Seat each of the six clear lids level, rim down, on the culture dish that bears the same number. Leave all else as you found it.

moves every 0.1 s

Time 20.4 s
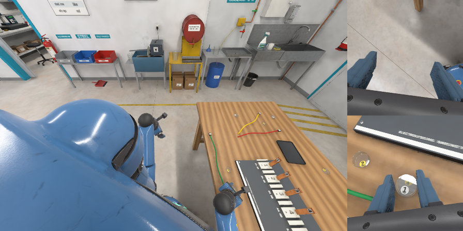C547 R586688287560571536552500415038e549653186 L478661368519590540547527416094e469655280 E542547

R500500500
hold
hold
hold
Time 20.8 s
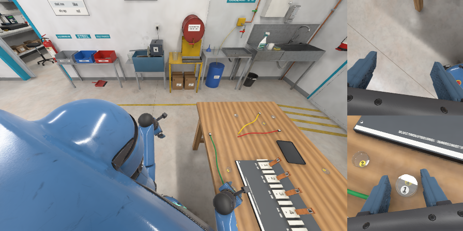C547 R586688287560571536552500415052e549653186 L478661368519590540547527416094e469655280 E542547

R500495500
R499487499500501500500
R495477496500502500500
R488469493500502500500
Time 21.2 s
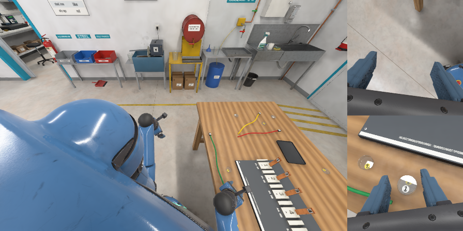C547 R585680286560571535550500414052e550653186 L478661368519590540547527416094e469655280 E542547

R482467489
R477469486500499500500
R478475487500498500500
R483483489
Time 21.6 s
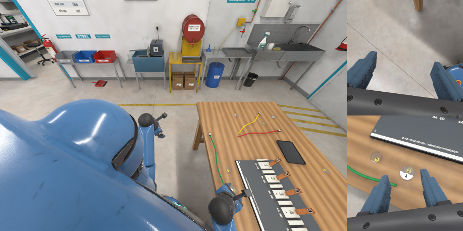C547 R576669281560571536552500414052e553653185 L478661368519590540547527416094e469655280 E542547

R490490493500499500500
R496496498
hold
hold
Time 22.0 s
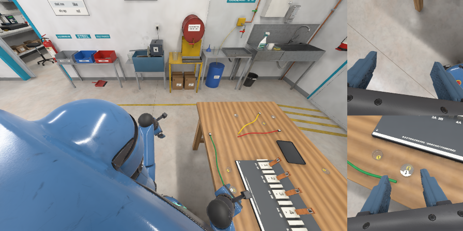C547 R574666279560571537552500415052e554653184 L478661368519590540547527416094e469655280 E542547

hold
B501503498
B504513493
B508527486
B511539480
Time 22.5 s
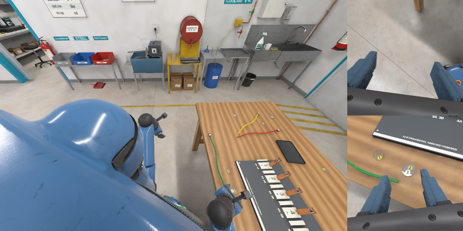C546 R573667280559571537552501415052e551653187 L477660369519590540547528416094e467655284 E542547

B514548476
B516554473
B517555471
B516552472
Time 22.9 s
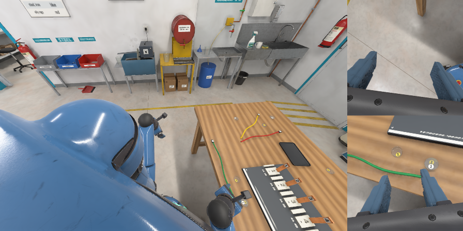C547 R574666279560571537552500415052e555653183 L478661367519590539547527416094e470655279 E542547

L502498498 B513546476
B510536481
B507523487
B503510495
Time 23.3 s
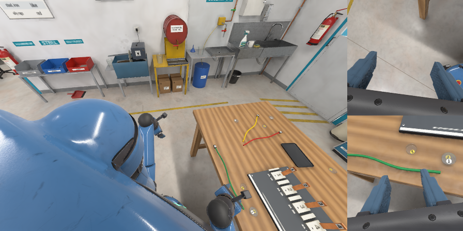C547 R574666278560571537552500415052e555653183 L478661367519590539547527416094e470655278 E542547

hold
hold
hold
hold
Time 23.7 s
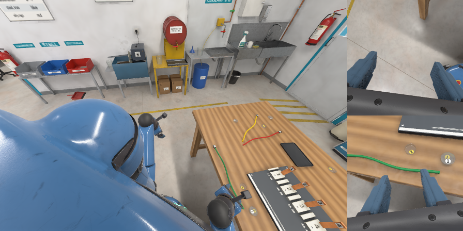C546 R574667279560571537552500415052e553653185 L477660368519590540547527416094e468655281 E542547

hold
hold
hold
hold
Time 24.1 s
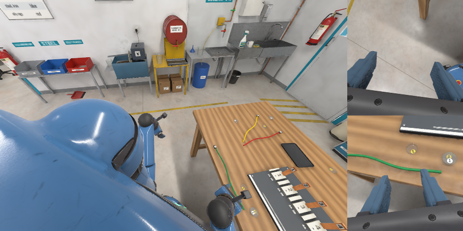C547 R574666279560571537552500415052e554653184 L478661367519590539547527416094e469655279 E542547

R506500489500504500500
R512501479500509500500
R517502470500514499500
R520502464500517499500
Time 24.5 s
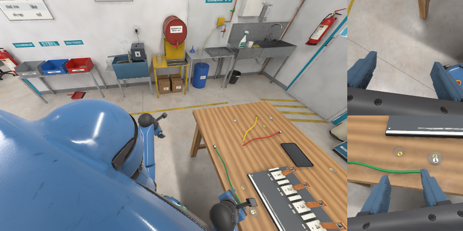C547 R579667271564571529541500409052e554651179 L478661368519590540547527416094e469655280 E542547

R521502462500519499500
R521502464500520499500
R519502466500519499500
R518502467500519499500
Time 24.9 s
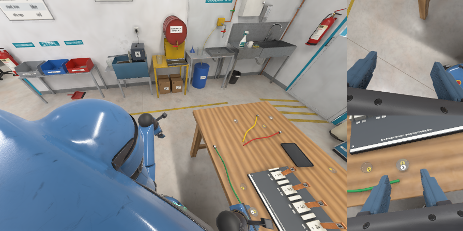C547 R588668255570570510513500401052e552649173 L478660368519590540547527416094e469655280 E542547

R517501469500519499500
R516501470499519499500
R515502470499520499500
R515502471500520500500
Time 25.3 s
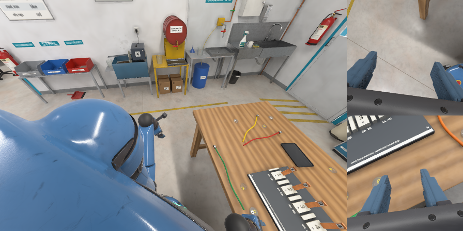C547 R595669241571570488483500401052e547649171 L478661368519590540547527416094e469655280 E542547

R515501472500519500500
R515501472499519499500
R515501471499519499500
R515501472500519499500
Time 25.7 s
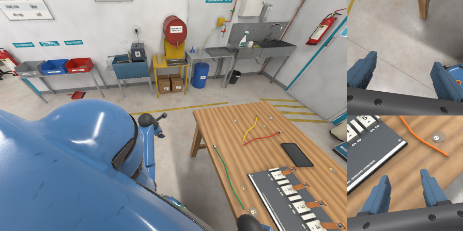C547 R602670228564569468455500411052e539649174 L478661368519590540547527416094e469655280 E542547

R515501472500519499500
R515501471499519499500
R515502471499519499500
R515503470499519500500
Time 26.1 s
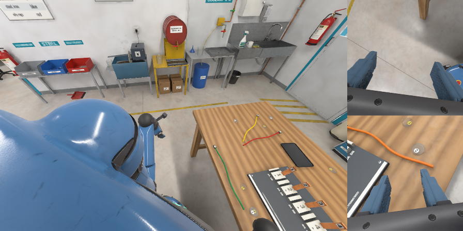C547 R609671215553569450431500428052e533651181 L478661368519590540547527416094e469655280 E542547

R516505470499518500500
R517509469499518499500
R518514468499519499500
R517519468499518499500
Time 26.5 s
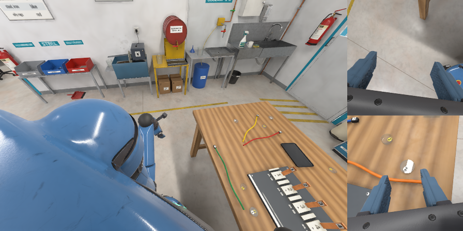C547 R615674203539568438415500447052e533652192 L478661368519590540547527416094e469655280 E542547

R514520474499514499500
R510517482499510500500
R506510491500505500500
hold
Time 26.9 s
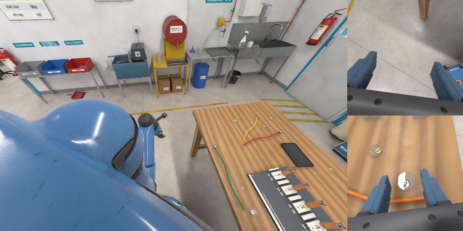C547 R620682192525567431406500465052e535654197 L478660368519590540547527416094e468655280 E542547

hold
hold
hold
hold
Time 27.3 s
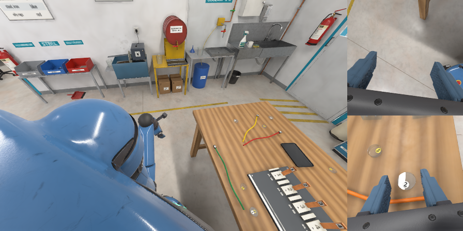C547 R621682193526567431406500465052e535654197 L478661368519590540547527416094e469655280 E542547

R503507493
R506514487500499499500
R504515490
R501513497500500500500
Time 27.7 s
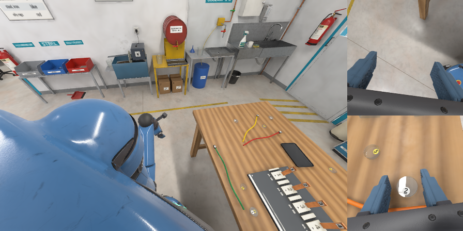C547 R622687189527567431406500465052e534653198 L478660368519590540547527416094e469655280 E542547

R500508500
hold
hold
R500500500500500500483
hold
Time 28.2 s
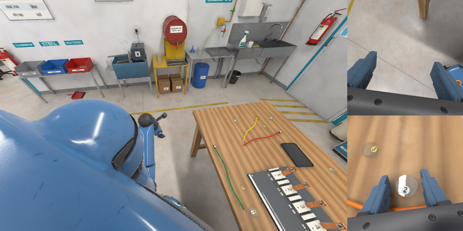C547 R622689189526567431406500465052e534653198 L478661368519590540547527416094e469655280 E542547

hold
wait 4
R500500500500500500496
hold
hold
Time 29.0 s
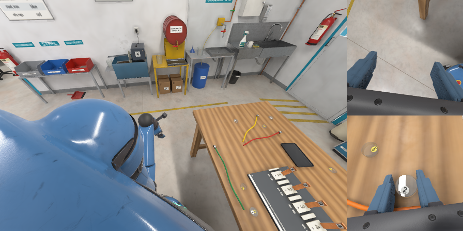C547 R622689189526567431406500465039e534653198 L478661368519590540547527416094e469655280 E542547

R500488500500498500500
R500475501500495500500
R498466507500490500500
R496463515500486500500
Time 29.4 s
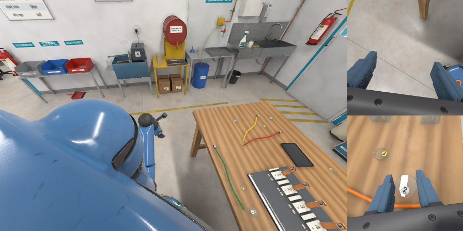C547 R622677191534567434411500454038e531653196 L478661368519590540547527416094e468655280 E542547

R494472522500484500500
R493484527499482500500
R492494530499481500500
R492498531500481500500
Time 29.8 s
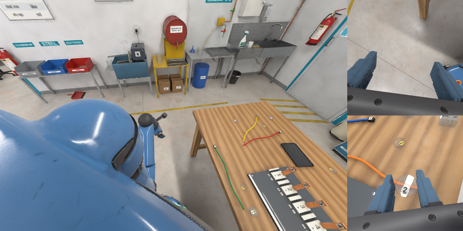C547 R618671204551567445427500432038e528651188 L478661368519590540547527416094e469655280 E542547

R492500531501481500500
R492501531501482500500
R492501531500482500500
R492501531500481500500
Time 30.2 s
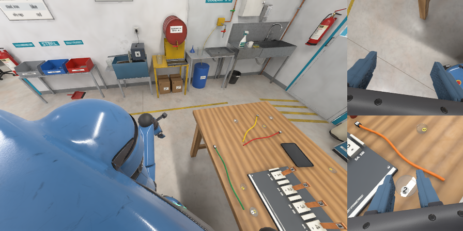C547 R615671217564567461449500414038e529649179 L478661368519590540547527416094e469655280 E542547

R492501530501481500500
R492501530501481500500
R492500530500481500500
R491500530500481500500
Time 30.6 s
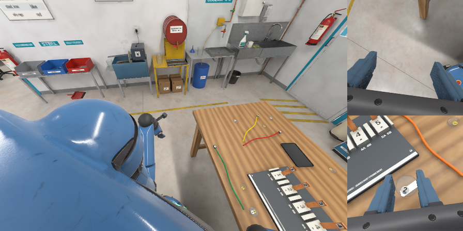C547 R611671231572566482475500403038e532647172 L478660368519590540547527416094e469655280 E542547

R491501531500481500500
R491501531500482501500
R491500532500482501500
R491500532501481500500
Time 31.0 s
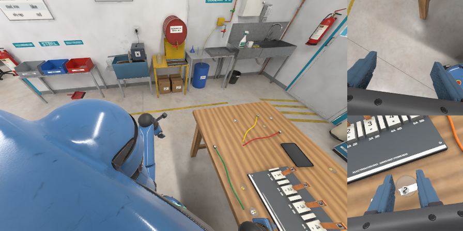C547 R607671245574567502503500400038e537647169 L478661368519590540547527416094e469655280 E542547

R490500533501481500500
R489500533500481500500
R489500535500481500500
R489501536500481500500
